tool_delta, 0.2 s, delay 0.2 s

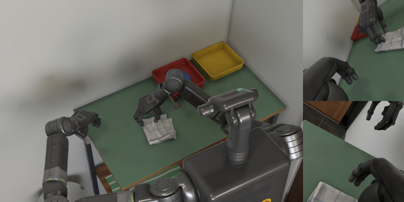R -21 1511 1187, 0 100 0, -97 0 -25, 40, tips 15 19 125, 23 75 125, 6 74 125, -10 40 66, -21 39 59. L -237 1456 1098, 10 98 18, -49 21 -85, 44, tips 15 -17 124, 24 -77 125, 6 -76 125, -10 -40 66, -22 -39 59. Base. Camera 1588, -1 76 65, 100 1 0

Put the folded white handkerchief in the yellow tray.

R498502521499500496491t500504500i500496500m500496500r500500500l501500500 L500500500500500500501t500500500i500501499m500499500r500499500l501500500 B500500500
